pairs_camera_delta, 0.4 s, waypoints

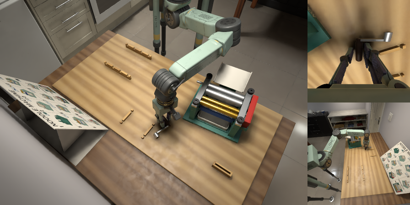R 47 70 864, 4 56 83, -84 47 -28, 30. Base. Camera 795, -3 -55 -83

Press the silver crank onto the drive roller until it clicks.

position x=-5 y=-15 z=-39 rotation rx=+0.8 ry=+8.9 rz=+12.9 grip=-8 | base forward=+0 left=+0 turn_left=+0.0
